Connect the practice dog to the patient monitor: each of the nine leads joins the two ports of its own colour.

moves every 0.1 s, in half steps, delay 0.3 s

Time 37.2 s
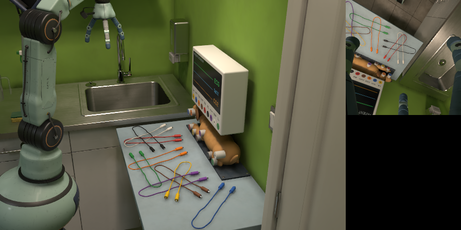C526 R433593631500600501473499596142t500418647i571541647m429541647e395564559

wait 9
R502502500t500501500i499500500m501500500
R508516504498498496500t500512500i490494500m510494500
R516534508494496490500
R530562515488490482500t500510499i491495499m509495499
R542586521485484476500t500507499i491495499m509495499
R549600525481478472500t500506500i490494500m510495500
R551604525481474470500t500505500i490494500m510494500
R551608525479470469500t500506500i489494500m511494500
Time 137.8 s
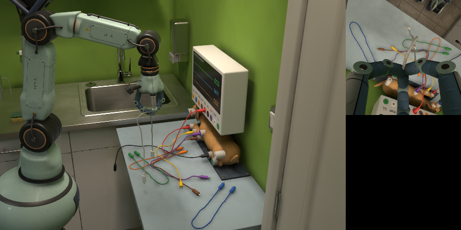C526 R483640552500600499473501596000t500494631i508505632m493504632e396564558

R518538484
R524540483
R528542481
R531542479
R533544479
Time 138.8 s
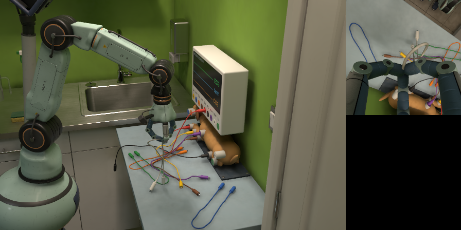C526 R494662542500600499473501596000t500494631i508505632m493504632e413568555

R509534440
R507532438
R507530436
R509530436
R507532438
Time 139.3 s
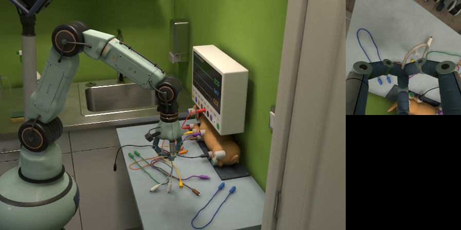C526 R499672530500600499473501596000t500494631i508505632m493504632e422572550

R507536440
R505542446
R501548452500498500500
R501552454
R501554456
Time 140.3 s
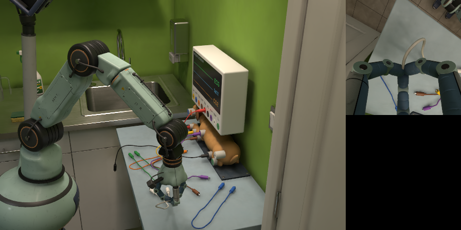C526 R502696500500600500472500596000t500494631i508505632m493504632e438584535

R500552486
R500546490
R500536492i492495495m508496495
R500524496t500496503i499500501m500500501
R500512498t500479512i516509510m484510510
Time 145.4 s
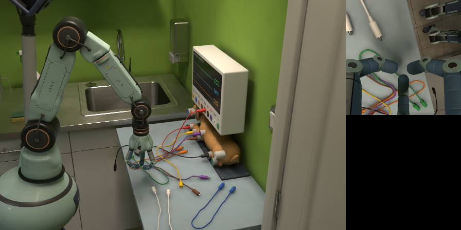C526 R469701566497600496413499550015t500482630i513507630m488507629e417570561

R479506546504478500500
R491504524504490500500
R498502508
hold
R500500500500500500500
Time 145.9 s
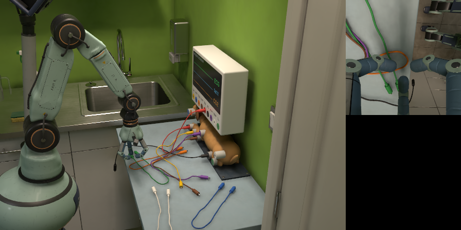C526 R459704588500600499402500518024t500479632i518510632m483510633e414569567

hold
hold
R502508500
R502520500
R502534500
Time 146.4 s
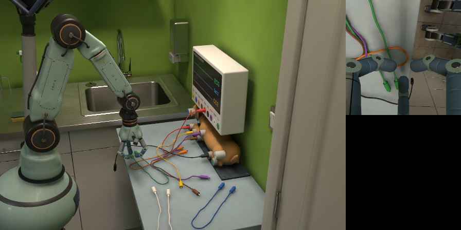C526 R458704589500600500401500517024t500479632i518510632m483510633e414569567

R502546498
R502550498
R502546500500498500500
R500534500
R500522500t500506500i496498500m504497500
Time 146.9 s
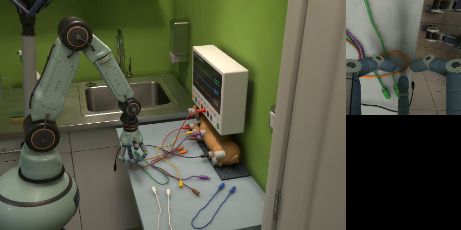C526 R459711589500600500402500517024t500479632i518510632m483510633e420572570

R500512500
Rt500500501i496498500m504497500
Ri496497500m505498500
Ri496497500m505498500
R498504500i496497500m505498500
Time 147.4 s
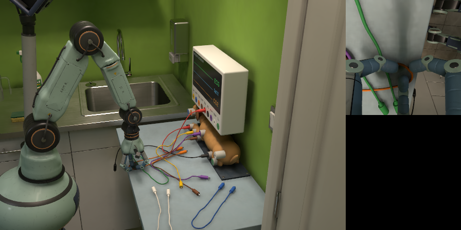C526 R460719589500600500401500517018t500484631i515509632m485508633e427577573

Ri496498500m504497500
Ri495497500m504497500
Rm504497500
R500500502t500498502i495497500m505497500
R504496502i499499499m505497499
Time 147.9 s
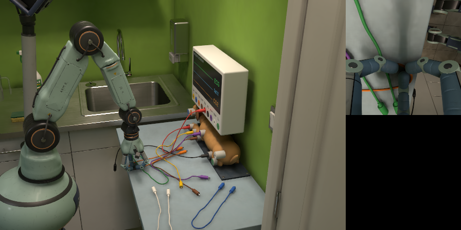C526 R459719589500600500401500516010t500483631i510506633m492505633e427577573

R508488506m506497498
R508478510t500503499i494497496m505498496
R508472514t500506498i490496494m507497494
R510470518t500508497i488495492m509495492
R507468526i488496492m510496492
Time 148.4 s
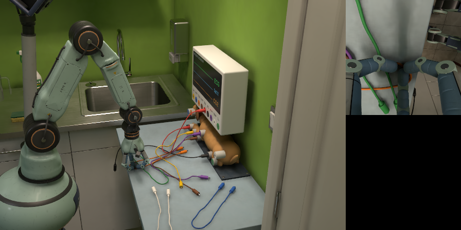C526 R460718590500600500401500517007t500481632i510504634m495502634e427576573

R503468534t500503502i497502499m502502499
R503466538t500503502
R503466540
R501468540t500504501
R501468540t500505501
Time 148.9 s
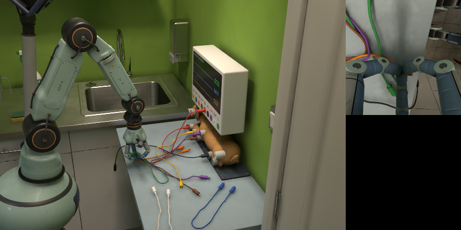C526 R462710596500600500401500517001t500488631i509501633m495500633e421573572

R499472544t500505500
R495476548t500506499
R489482550t500502498
R485486554t500504496i493496495m507495495
R481488556t500506494i490494492m510493492
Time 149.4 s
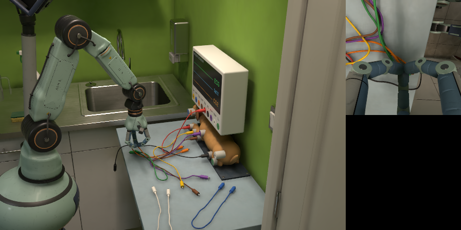C526 R462701608500600499401500516000t500492634i508505634m494504634e416571573

R479490556t500508494i489493491m511493491
R481492556t500507495
R481490556
R481490554
R483492550
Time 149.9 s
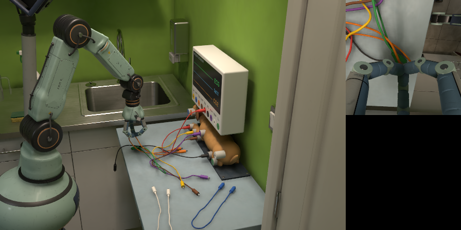C526 R457697622500600499401500516000t500494633i508504634m494503634e415572577

R487494538
R491496524
R496498510
R498500504502500500500
R500500500
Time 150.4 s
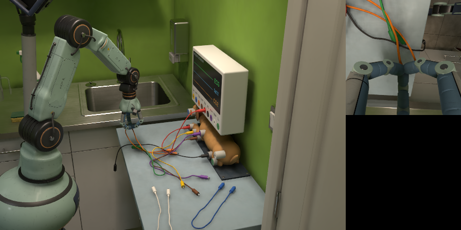C526 R452694636500600499401500516000t500494633i508504634m494503634e414573583

hold
hold
hold
hold
hold
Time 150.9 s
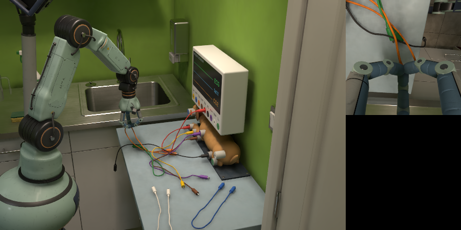C526 R452694637500600500401500517000t500494633i508504634m494503634e414573583

hold
hold
hold
hold
hold
